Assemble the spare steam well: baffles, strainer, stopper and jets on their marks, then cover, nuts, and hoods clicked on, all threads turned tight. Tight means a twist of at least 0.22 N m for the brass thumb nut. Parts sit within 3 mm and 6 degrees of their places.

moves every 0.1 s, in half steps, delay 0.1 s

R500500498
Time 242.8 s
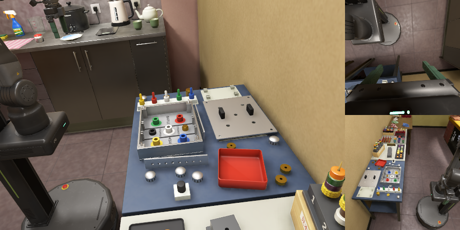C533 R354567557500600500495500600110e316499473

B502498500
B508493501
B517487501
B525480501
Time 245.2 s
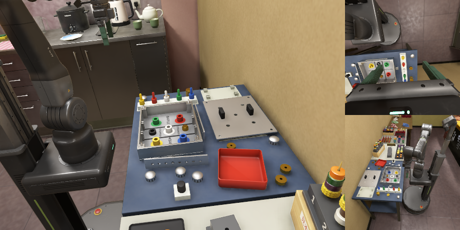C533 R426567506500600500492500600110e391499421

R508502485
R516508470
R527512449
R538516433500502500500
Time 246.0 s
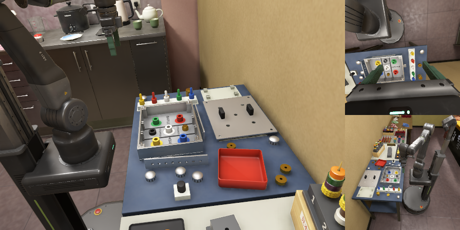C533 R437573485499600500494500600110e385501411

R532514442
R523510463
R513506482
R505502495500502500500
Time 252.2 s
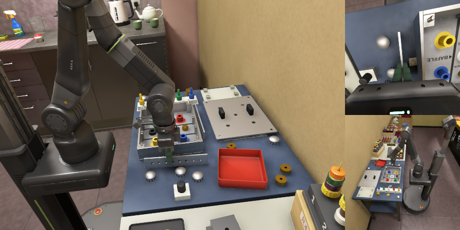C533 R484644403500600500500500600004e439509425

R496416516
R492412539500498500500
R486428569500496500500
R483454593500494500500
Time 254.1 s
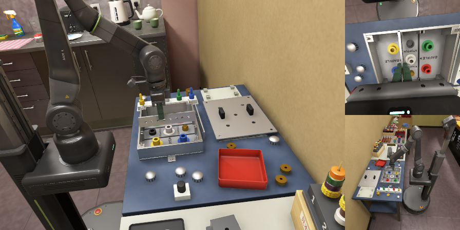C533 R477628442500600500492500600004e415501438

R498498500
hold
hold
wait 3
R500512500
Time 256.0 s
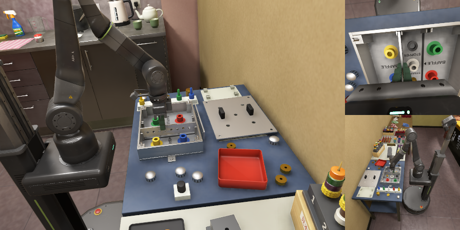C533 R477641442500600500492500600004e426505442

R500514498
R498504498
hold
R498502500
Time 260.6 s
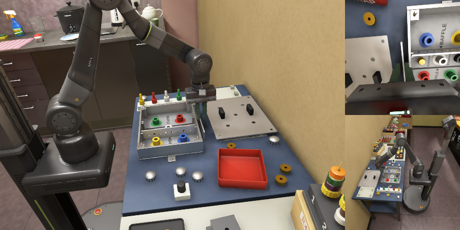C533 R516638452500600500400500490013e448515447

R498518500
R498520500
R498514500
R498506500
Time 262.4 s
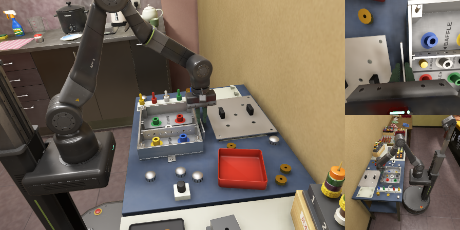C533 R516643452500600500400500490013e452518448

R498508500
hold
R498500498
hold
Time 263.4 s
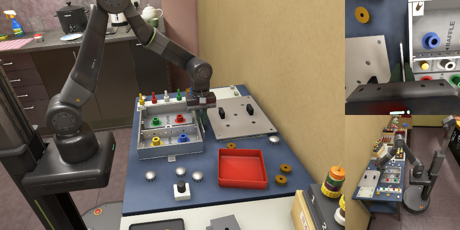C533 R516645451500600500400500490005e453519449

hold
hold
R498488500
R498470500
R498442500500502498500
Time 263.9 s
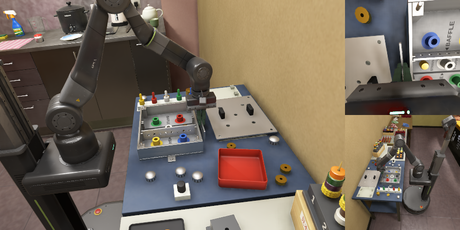C533 R516645451500600500400500490004e452518449

R496412499
R488408500502510500500
R475426503502522500500
R467456505500532502500
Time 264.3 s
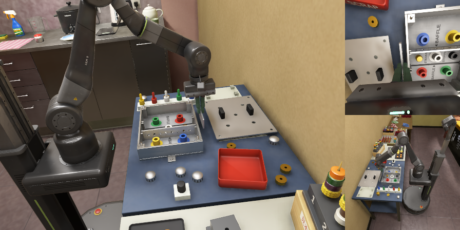C533 R515629452501600500400501494004e443512446

R463480507500536502500
R463494507500538500500
R459498506500538500500
R459498506500536500500
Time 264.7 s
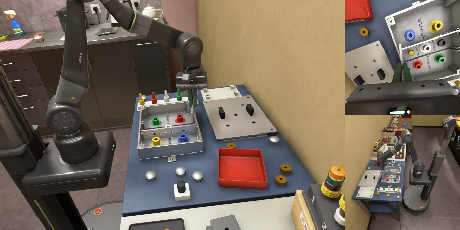C533 R507623453500600500402500519004e434508445

R461498507502536500500
R461498507502538500500
R461498507500538500500
R461498507500536500500
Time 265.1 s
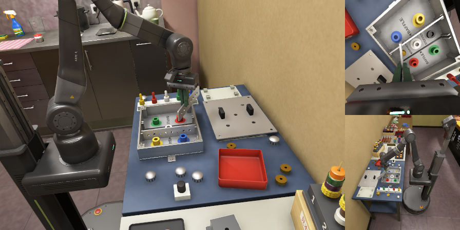C533 R500623454500600500410500543004e428506444

R461498507500536500500
R461498505500538500500
R461498505500538500500
R461500507502536500500
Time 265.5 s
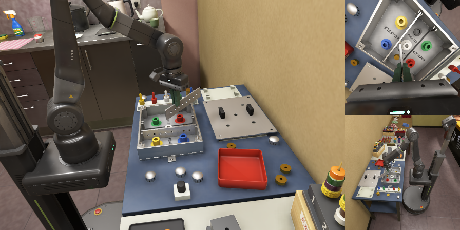C533 R491623456500600500428500569004e422503443

R461500507502536500500
R461498507500538500500
R461498507500538500500
R461498505500538500500
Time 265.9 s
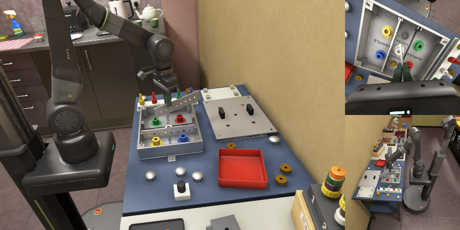C533 R483623457500600500449500586004e416502442

R461498505500536500500
R461500505500536500500
R463504507502536500500
R469512506502530500500
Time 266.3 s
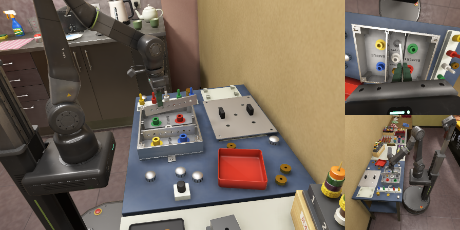C533 R474623459500600500475501597004e410501440

R479518503500520500500
R488518500500512500500
R496510499
hold
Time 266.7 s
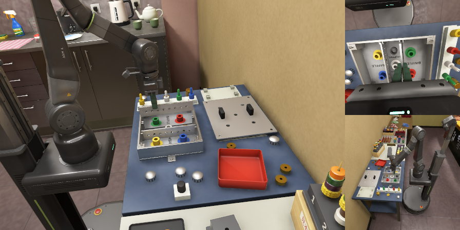C533 R470626460500600500492500600004e409500440

R500500500
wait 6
R500500500
hold
hold
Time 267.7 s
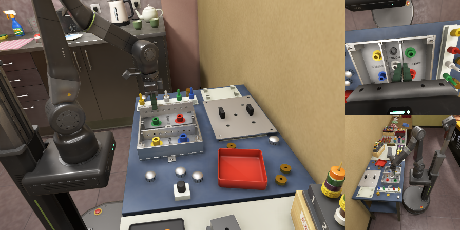C533 R470627460500600500492500600004e410501441

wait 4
R500512498
R498524498
R498528498
R500522500
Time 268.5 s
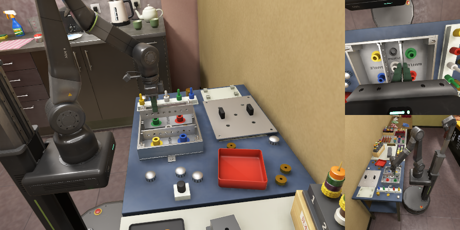C533 R470631460500600500492500600004e412501442

R500512500
hold
hold
R498512498
R498524498
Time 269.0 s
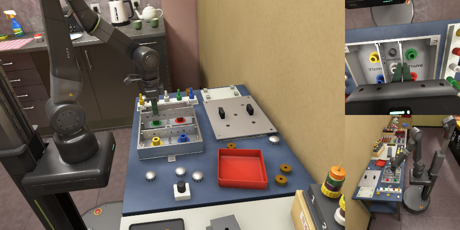C533 R470633460500600500492500600004e415502444

R500532500
R500534500
R500532500
R498526498
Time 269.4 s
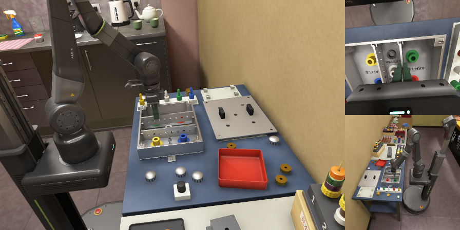C533 R470640460500600500492500600004e420504447

R498516498
hold
hold
R500504500500500500510
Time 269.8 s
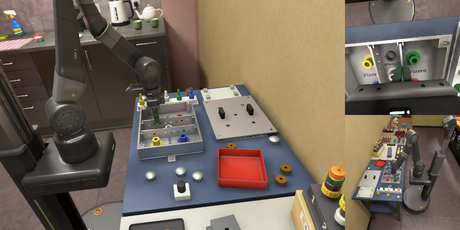C533 R470643459500600500492500600004e423505449

hold
hold
hold
hold
R498498498
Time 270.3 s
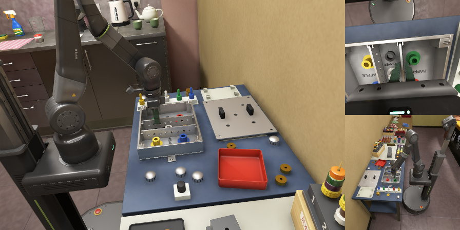C533 R470644460500600500492500600014e424505450

R498488500
R500470502
R508450515500506500538
R521438537500516500500
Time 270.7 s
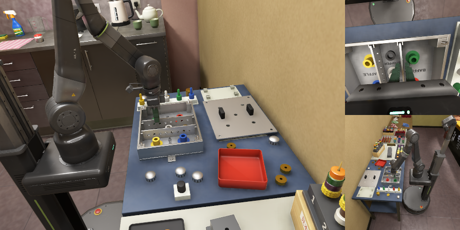C533 R470641460500600500492500600014e421504448

R533444563500524500500
R545466583500530500500
R552486592500536500500
R553498596500538500500
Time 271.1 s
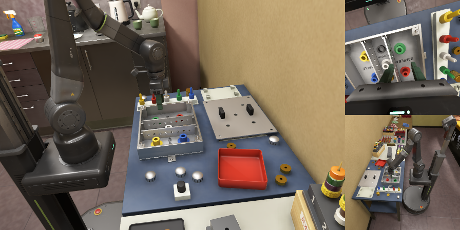C533 R476630472500600500509500600052e418503449

R553500596500536500500
R553500594500536500500
R551500594502538500500
R551500594502538500500
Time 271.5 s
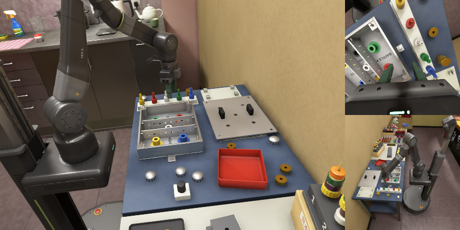C533 R488630493500600499536501593052e428509461

R551500594502536498500
R551502594500536498500
R548512590500534500500
R543530579502530500500
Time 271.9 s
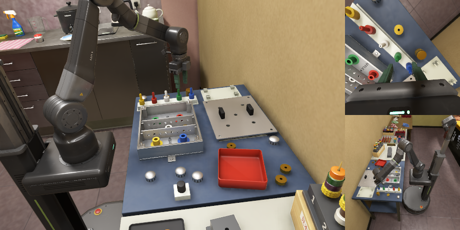C533 R500630514500600499560501580052e436518474

R531542555502522498500
R514544526502512498500
R503532507
R500514500
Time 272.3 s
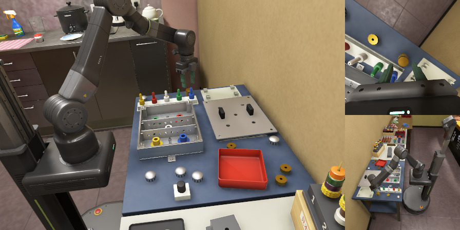C533 R507638527500600499573501568052e444527484

R498502498500500500500
hold
R498498498
hold
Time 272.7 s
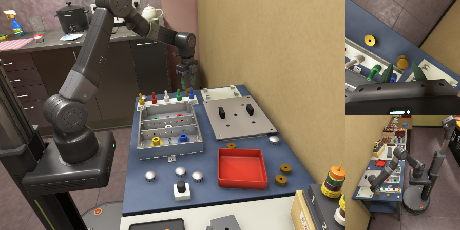C533 R507640527500600500573501568052e444528484

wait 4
R497496495
hold
R498498498
hold
R498502498
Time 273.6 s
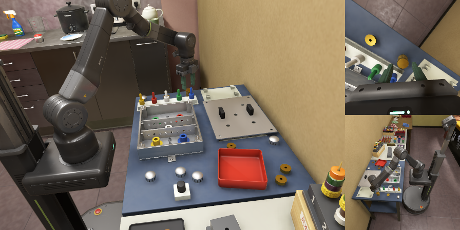C533 R507640527500600500573501568052e444528484

R498516498
R500530498
R500536498
R499530496500500500460
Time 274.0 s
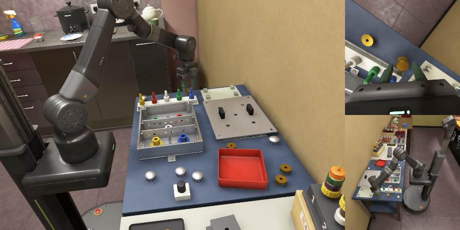C533 R507645527500600500573501568052e445530485

R498518498500500498460
R498506498500500498460
hold
hold
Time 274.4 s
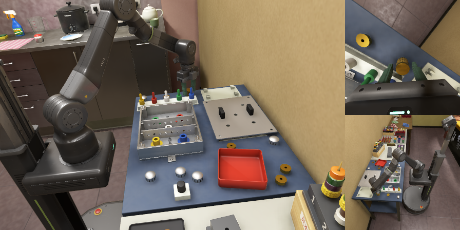C533 R507648527500600499573500568044e447532487

R498498498500500500465
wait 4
R498480498
R498458498
R498428498
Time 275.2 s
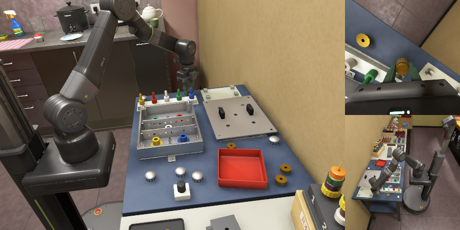C533 R507647527500600499573500568034e446531486

R497410492
R494406469
R492418442
R491442418
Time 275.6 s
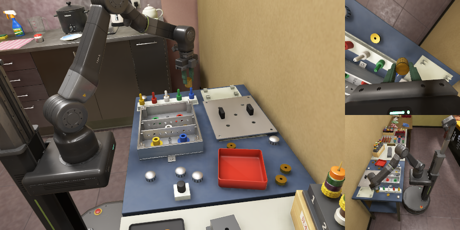C533 R506630524500600499573500568034e441523480

R487466403
R486484397
R487492395
R487496393
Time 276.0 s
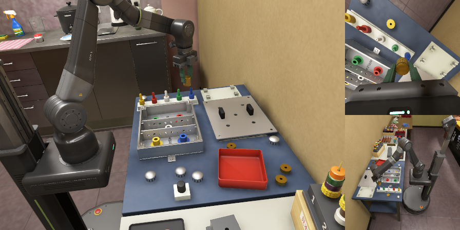C533 R504622505500600500573500568034e435514467

R487498393
R487498393
R487500393
R487502393
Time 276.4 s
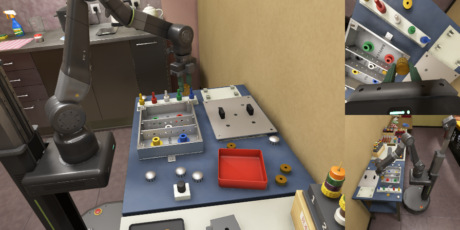C533 R502622482500600500573500568034e432509455

R487508395
R487524403
R488538415
R491542446
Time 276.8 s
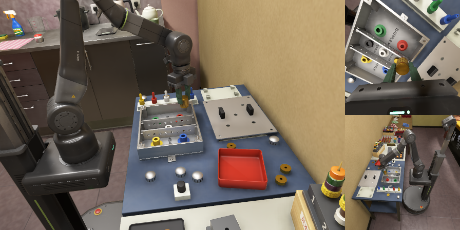C533 R500624460500600500573500568034e430506447

R495536475
R499522494500500500500
R498510498
hold
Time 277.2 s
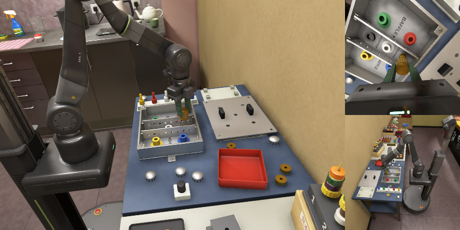C533 R499632453500600500573500568034e434508446

hold
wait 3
R500498502
hold
hold
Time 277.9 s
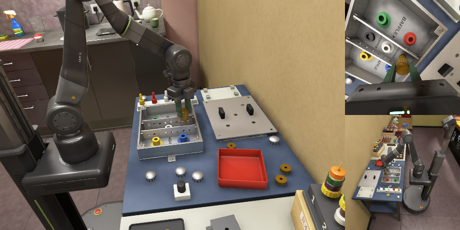C533 R499632453500600500573500568034e434508446

hold
R498514500
R498532500
R498540500
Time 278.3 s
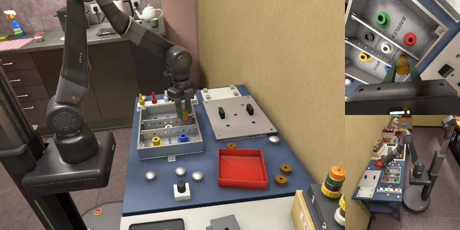C533 R499635453500600500573500568034e435508446

R498540500
R498536500
R498530500
R498522500
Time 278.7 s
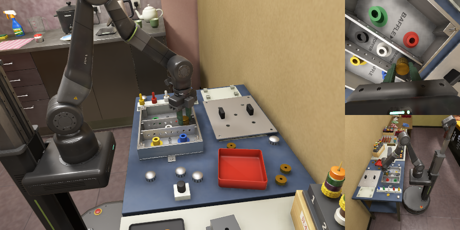C533 R499643453500600500573500568034e441512448

R496520499
R498512500
hold
hold
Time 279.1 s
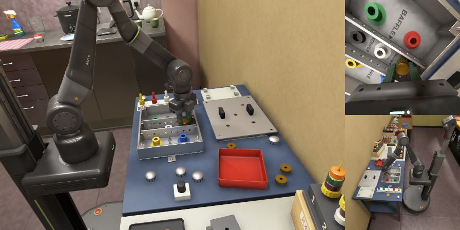C533 R499646453500600500573500568034e444513449

R498502500500500500510
hold
hold
hold
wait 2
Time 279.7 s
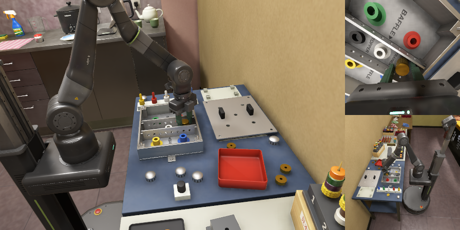C533 R499647453500600500573500568044e444513450

R498488498
R498470500
R499446494500498500500
R498420484500496500500
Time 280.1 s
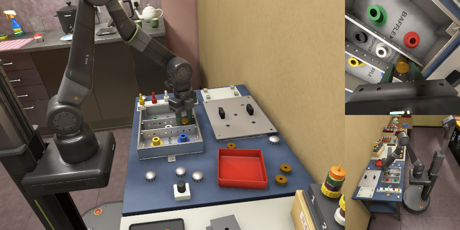C533 R499643453500600500573500568044e442512449

R496416459500488500497
R492432430500478500500
R493458406500470500500
R493482394500466500500
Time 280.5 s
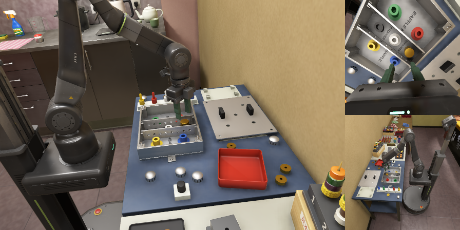C533 R498627442500600500564500577044e431506441

R491496392498466500500
R491500392498466500500
R491500392498464500500
R491500390498464500500
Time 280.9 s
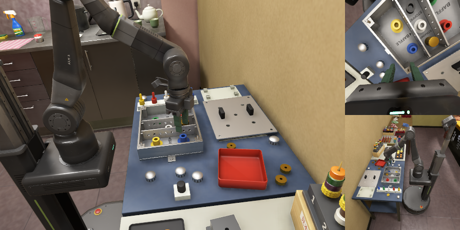C533 R497626419500600501543499590041e429505433

R491500390498464502500
R491502392498464502500
R491504392498466500500
R491506392500466500500
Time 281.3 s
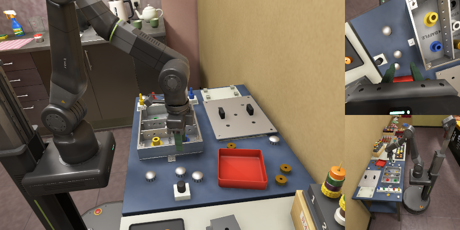C533 R495626395500600500517500599041e431506424

R492520400500468500500
R494542414498472500500
R494554441498480500500
R496550471498490500500
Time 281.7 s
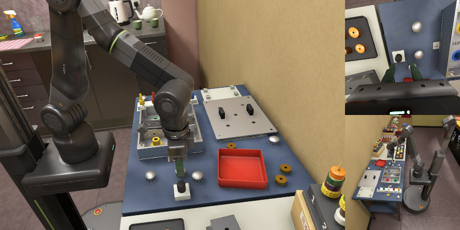C533 R494632375500600501495499600041e437509414

R499536494
R498516502
R498504502
hold
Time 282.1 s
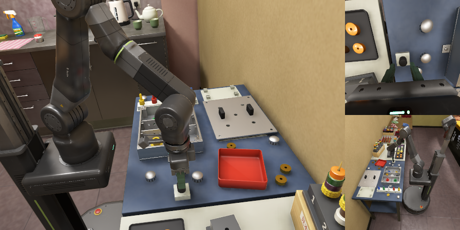C533 R493639373500600500492500600041e443513411

hold
hold
hold
R497498504
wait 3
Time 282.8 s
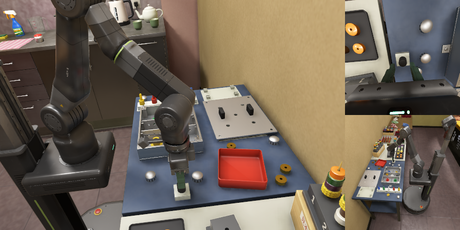C533 R493639373500600500493500600041e442513411

R497518504
R495536505
R497540504
R498532502500500500460
R498520502
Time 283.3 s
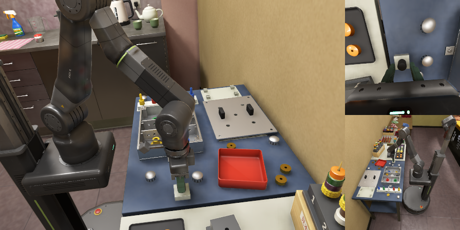C533 R493645374500600500493500600041e446515410

R498508502
hold
hold
hold
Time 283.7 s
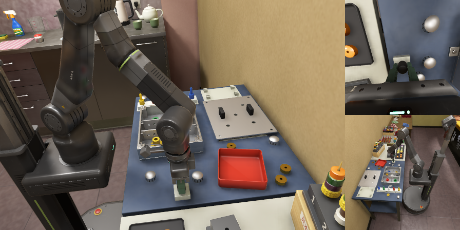C533 R493647373500600500493500600025e448516409

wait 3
R498480502
R497460504500498500500
R494434513500494498500
R488418529500490500500
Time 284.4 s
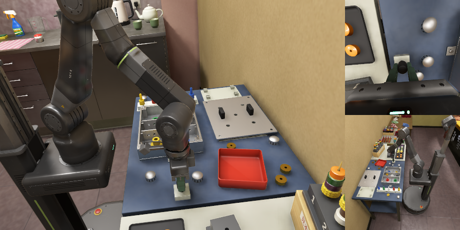C533 R493645374500600500492500600024e445514410

R478426555500482500500
R469450578500474500500
R464474594500470500500
R464490600500468500500
